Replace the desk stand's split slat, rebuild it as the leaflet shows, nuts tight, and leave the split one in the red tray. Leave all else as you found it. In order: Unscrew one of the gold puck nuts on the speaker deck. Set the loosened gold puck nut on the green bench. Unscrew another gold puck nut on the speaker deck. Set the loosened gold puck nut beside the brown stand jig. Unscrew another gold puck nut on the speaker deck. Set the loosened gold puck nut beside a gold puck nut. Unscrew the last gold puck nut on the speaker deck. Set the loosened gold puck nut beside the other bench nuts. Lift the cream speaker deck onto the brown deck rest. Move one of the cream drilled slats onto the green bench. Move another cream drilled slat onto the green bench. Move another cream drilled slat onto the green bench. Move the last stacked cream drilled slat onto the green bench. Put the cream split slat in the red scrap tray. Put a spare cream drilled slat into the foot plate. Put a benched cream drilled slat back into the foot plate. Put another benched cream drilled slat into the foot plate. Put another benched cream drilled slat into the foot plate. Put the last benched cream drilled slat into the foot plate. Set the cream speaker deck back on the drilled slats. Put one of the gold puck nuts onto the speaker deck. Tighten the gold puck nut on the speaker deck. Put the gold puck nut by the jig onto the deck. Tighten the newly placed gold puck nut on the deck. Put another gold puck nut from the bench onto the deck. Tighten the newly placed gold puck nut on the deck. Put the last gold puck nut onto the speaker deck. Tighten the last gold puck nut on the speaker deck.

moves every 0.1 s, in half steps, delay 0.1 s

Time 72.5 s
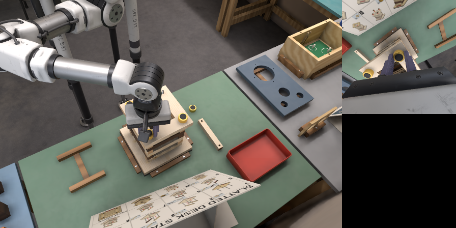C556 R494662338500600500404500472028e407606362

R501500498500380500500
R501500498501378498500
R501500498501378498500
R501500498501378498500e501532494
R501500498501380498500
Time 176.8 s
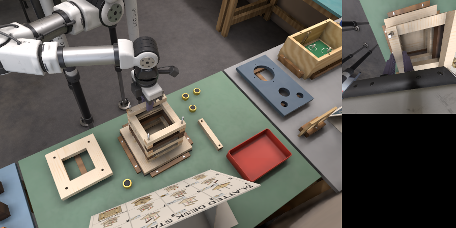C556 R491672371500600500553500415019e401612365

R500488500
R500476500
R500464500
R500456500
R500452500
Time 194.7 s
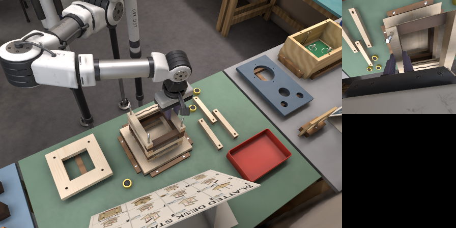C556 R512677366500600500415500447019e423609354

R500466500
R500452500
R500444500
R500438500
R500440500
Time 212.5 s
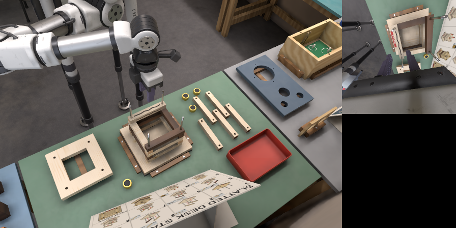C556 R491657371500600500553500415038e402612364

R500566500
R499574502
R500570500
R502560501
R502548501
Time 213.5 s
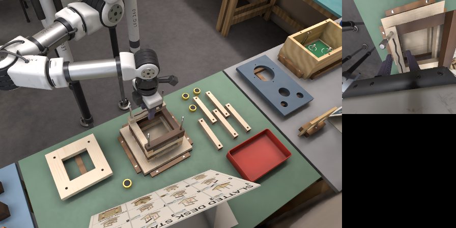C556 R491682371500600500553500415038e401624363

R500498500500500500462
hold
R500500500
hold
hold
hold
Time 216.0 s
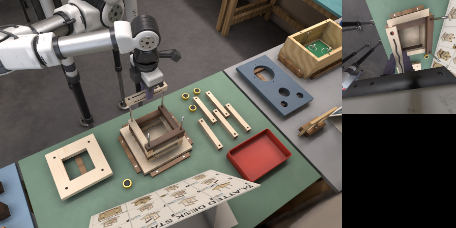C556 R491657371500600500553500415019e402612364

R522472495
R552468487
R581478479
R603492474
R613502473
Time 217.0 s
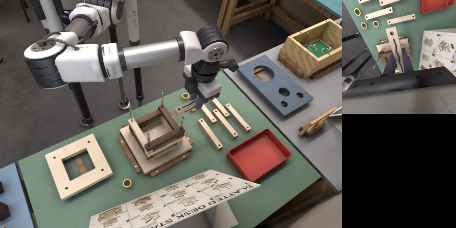C556 R532655361499600500553501415019e440605350

R615520469
R616522470
R616522470
R614528471
R612534470
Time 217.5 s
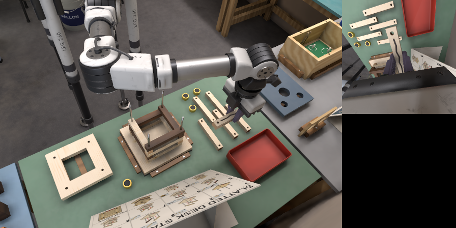C556 R561660354499600500553501415019e468608350

R607546471
R603558474
R589576477
R575590480
R554600484
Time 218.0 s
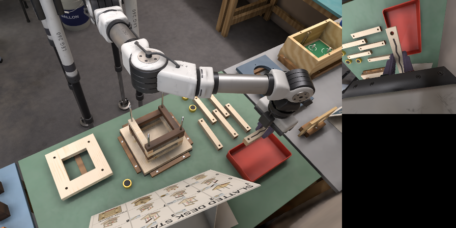C556 R585673348499600500553501415019e494615358

R535600489
R516582493
R505558496
R501530498
hold
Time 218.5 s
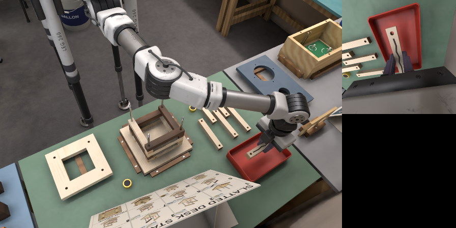C556 R592693346500600500553500415019e503627362

hold
hold
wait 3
R499512495
R496526488
R495546490
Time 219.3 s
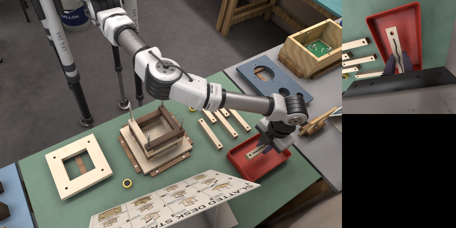C556 R592696345500600500553500415019e503628363

R497556493
R499556497
R500544500
R500532500
R500524500
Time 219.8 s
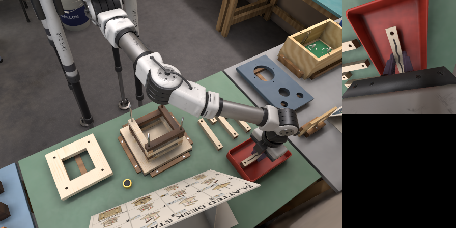C556 R591707344500600500553500415019e504634363

hold
R500506500
hold
hold
R500506500500500500519
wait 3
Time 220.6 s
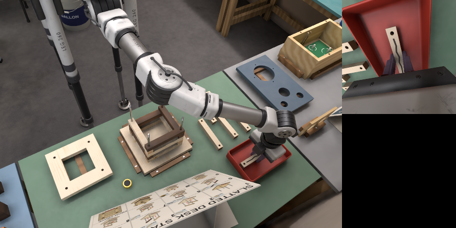C556 R591708344500600499553499415019e504635364

hold
hold
R500490500
R500478500
R500458500
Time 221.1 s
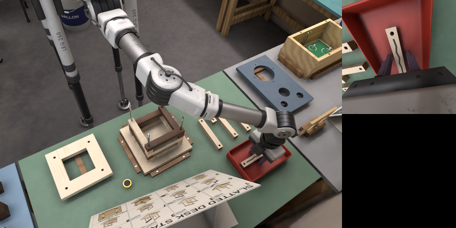C556 R591708344500600499553499415038e504634363

R500438500
R490434505500512500500
R472446516502530501500
R454464526502556501500
R444480531500580500500e436488466
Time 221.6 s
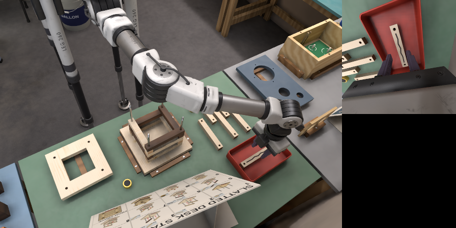C556 R589696345500600499545500411038e500628360

R431494540500596500500
R418502546502602501500
R409506550502602501500
R405508552502600501500
R408510554502596501500
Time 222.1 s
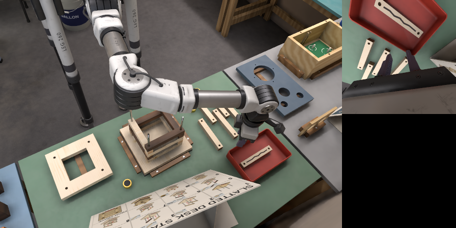C556 R571694355500600499469499405038e481625352

R413510550502588501500e424502482
R428510541502574501500
R447508529502554501500
R468506518501532503500
R486502508501514503500
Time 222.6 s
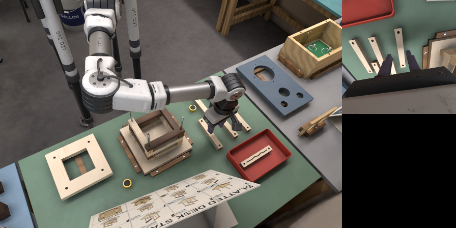C556 R551696367500600500414500448038e463625348

R496500502
hold
R500500500500500500500
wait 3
R503516499
R504534498501498498500
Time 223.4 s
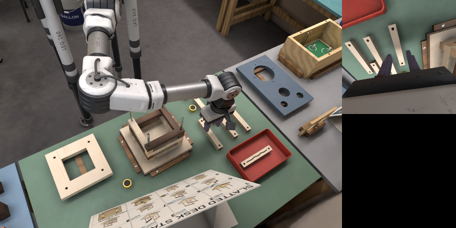C556 R550696367500600500412499452038e463625348

R504550498
R502552497500498500500
R503548499
R502540501
R500524500
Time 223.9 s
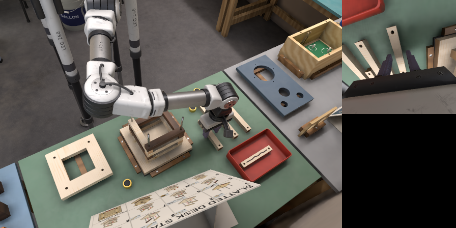C556 R551708367500600500413500450038e464630348

R500510500
hold
R500500500500500500462
hold
hold
hold
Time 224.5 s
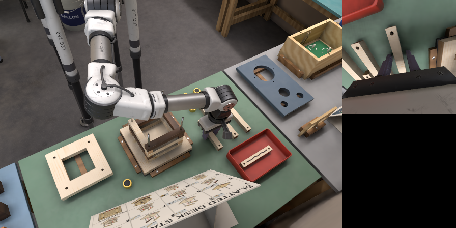C556 R551710367500600500413500450026e464632348

hold
hold
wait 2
R500484500
R500464500500496500500
R500436500500482500500
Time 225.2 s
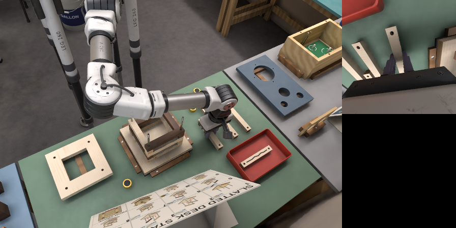C556 R551708367500600500413500450019e464631348

R499416502500468500500
R499398502500460500500
R496390500500456500500
R491388499500452500500
R481390500500448500500e477456503
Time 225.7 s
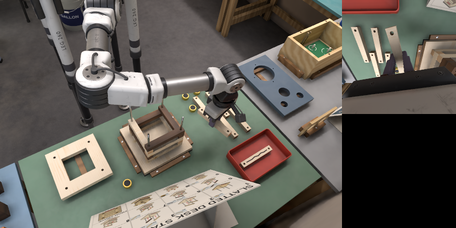C556 R550685367500600500432500427019e462620348

R467394504500444500500
R451400503502442501500
R434410504502442501500
R420424505499444502500
R407442507499446502500
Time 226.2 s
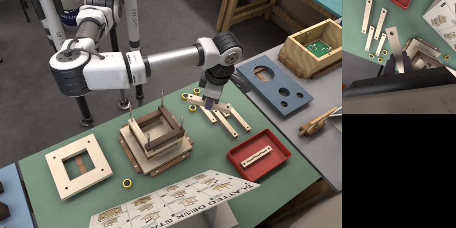C556 R537658368501600500479500402019e448608349

R397458508499448502500
R390474508502450501500
R388484507502450501500e387502527
R385490508502446501500e383498539
R388496507499444502500e384490549
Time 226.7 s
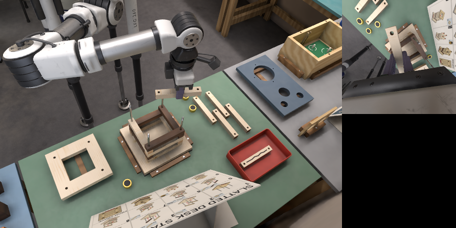C556 R513652369501600500519500402019e428608352

R394506508501450503500e391496553
R409516508502460501500e406512551
R441524504502474501500
R471528501500486500500
R493522500500494500500
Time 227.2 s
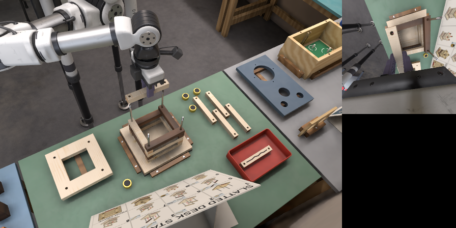C556 R492654371500600500551500414019e403609364

hold
R500502500
hold
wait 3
R502508501
R503518502
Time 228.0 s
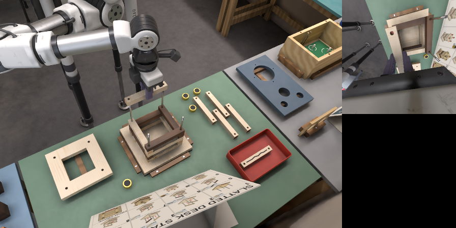C556 R491656371500600500553500415019e402611364

R502522501
R502518501
hold
R500504500
hold
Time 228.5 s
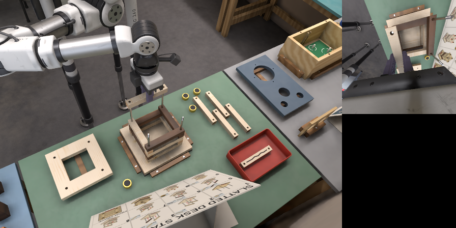C556 R491660371500600500553500415019e402613364

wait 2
R500514500
R500530500
R500546500
R500554500
R500558500
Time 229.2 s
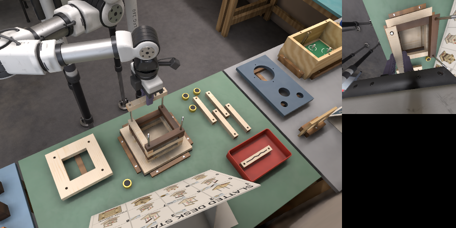C556 R491667371500600500553500415019e401617364

R500558500
R500554500
R500546500
R500536500
R500524500500500500519
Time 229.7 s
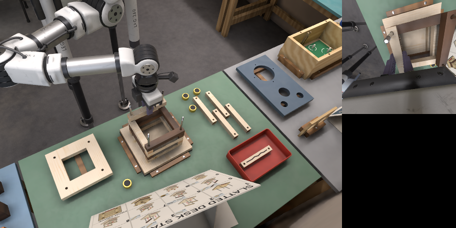C556 R491680371500600500553500415019e401622363

R501512498
R500504500
hold
hold
hold
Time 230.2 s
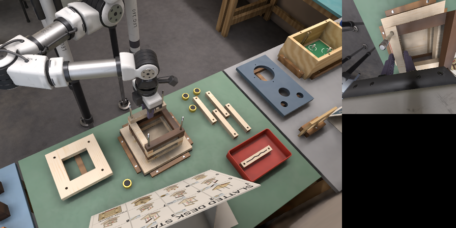C556 R491683371500600500553500415038e401624363

hold
hold
R500482500
R500462500
R500430500
R500408500
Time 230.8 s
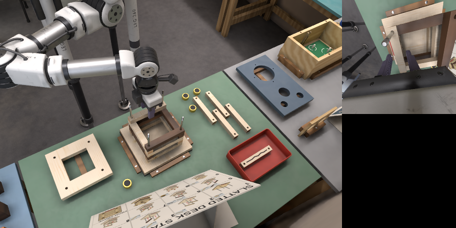C556 R491679371500600500553500415038e401622363

R500394500500502500500
R505398503502506501500
R526420511502516501500
R552448522502528501500
R581482535499548502500
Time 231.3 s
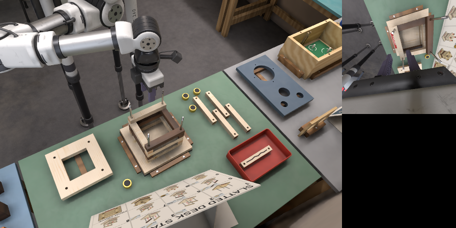C556 R495655373500600500546500411038e407606362

R601506542499564502500
R607524547500566500500e623454463
R607532547501562498500e626470469
R607536547501556498500
R607538547501552498500e631502477
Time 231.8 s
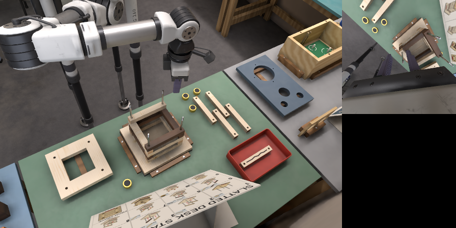C556 R519658383499600500497500400038e437595354

R606542546498550499500e633530478
R604548545498550499500
R600554544500554500500
R596560542501558498500
R588574540501560498500
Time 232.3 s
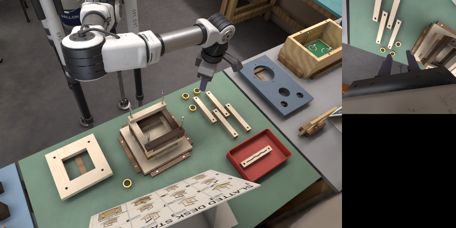C556 R543668394499600500458499409038e463599352

R580586534498558499500
R562594526498552499500
R542594519499546497500
R523580509501536498500
R510558503501524498500
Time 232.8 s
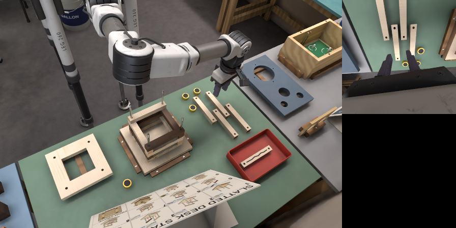C556 R561691402500600500420499441038e487609356

R503530499500512500500
R502512501
hold
hold
hold
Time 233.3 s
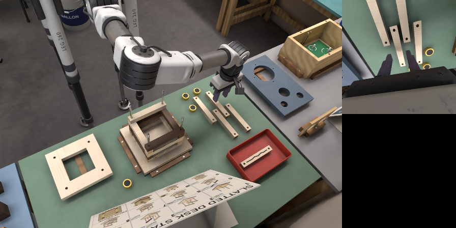C556 R561696402500600500415500447038e489611356

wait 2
R500516500
R499534502
R499548502
R500550500
R500548500
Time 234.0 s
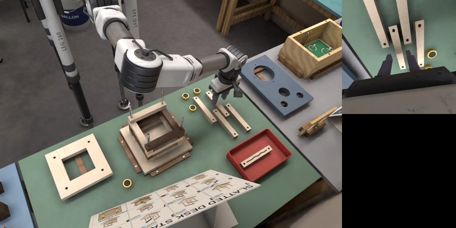C556 R561703402499600500415499447038e490615356

R500540500
R500524500
hold
hold
R500500500500502500462
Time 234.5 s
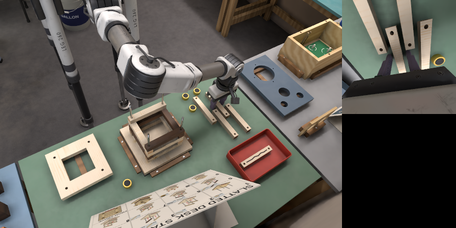C556 R561710402499600500415500447038e491618356

hold
hold
hold
hold
hold
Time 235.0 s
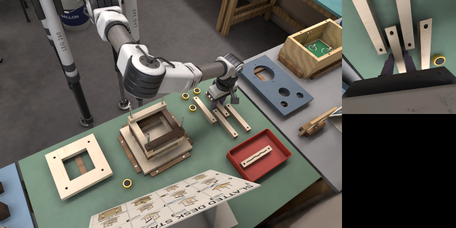C556 R561710402499600500415500448020e491618356

hold
hold
R500484500
R498464499
R493438496
R487418490
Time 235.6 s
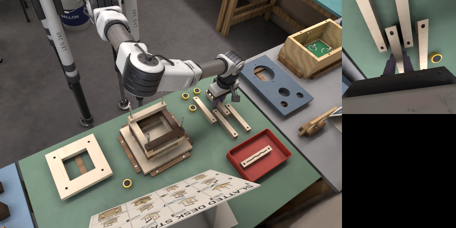C556 R561704402500600500415500448019e489614356

R473406479500498500500
R459406471e434450486
R442414460
R433424452
R427430446
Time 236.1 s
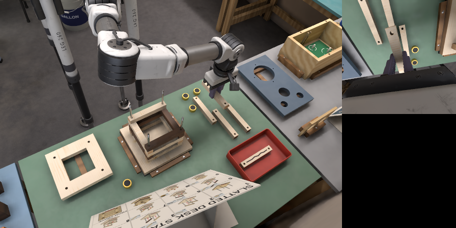C556 R550682394500600500415500447019e472602352

R426434445
R426436445
R426436445e395494499
R424436444e395514499
R424436444e398512506
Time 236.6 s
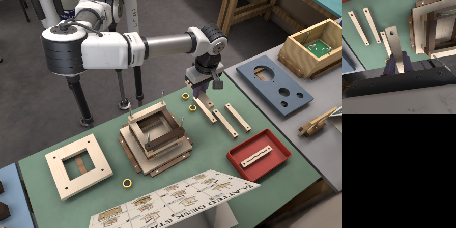C556 R533667382500600500415500447019e451596352

R424438444e402494518
R426442445e408490524
R433460452
R445480460
R466504475
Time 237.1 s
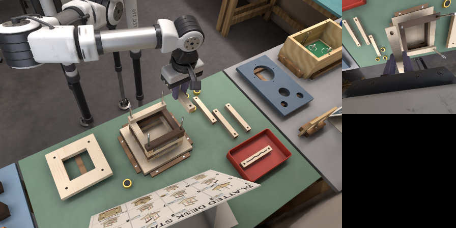C556 R515654369500600500415500447019e427597356

R484520488
R497520498
R500510500498500499500
R500502500
hold
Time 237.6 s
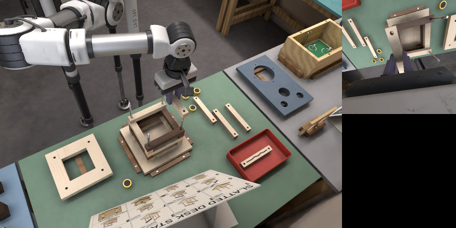C556 R512656366500600500415500447019e422598357

hold
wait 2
R501508498
R501518498500502500500
R501522498
R501518498
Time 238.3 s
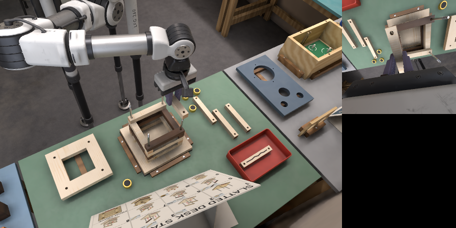C556 R512658366500600500415500447019e422599357

R500510500
hold
R501502498
hold
hold
R501514498
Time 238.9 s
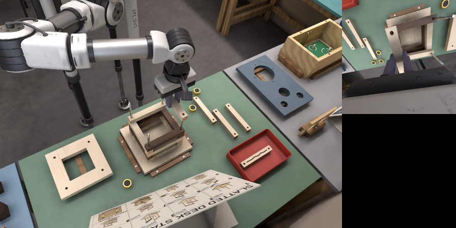C556 R512661366500600500415500448019e422600356

R501532498
R501550498
R501556498
R501556498
R501552498
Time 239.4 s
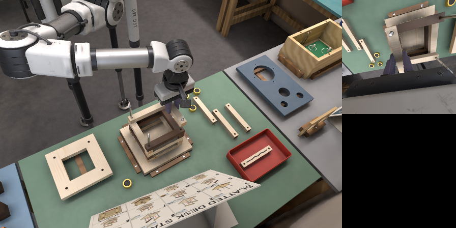C556 R512672366500600500415500448019e422605355

R500540500
R500528500500500500519
hold
R501504498
hold
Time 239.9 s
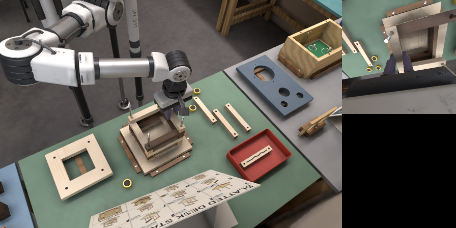C556 R512678366500600500415500448019e423608354

hold
hold
hold
R499500502
hold
hold
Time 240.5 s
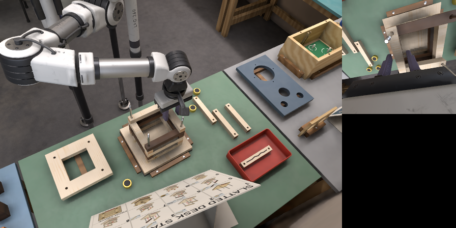C556 R512678366500600500415500448038e423608354

hold
R500482500
R500462500
R500432500e498474508
R500414500
R503412499
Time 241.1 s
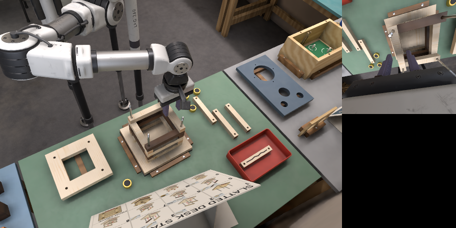C556 R512668366500600500415500448038e422604355

R511430502
R536462510
R564492518
R591518527
R605532531
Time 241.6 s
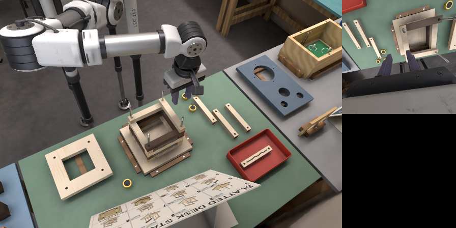C556 R521657369500600500415500448038e429598355

R610542534
R609546533e623524486
R610548532
R610550532
R608552531
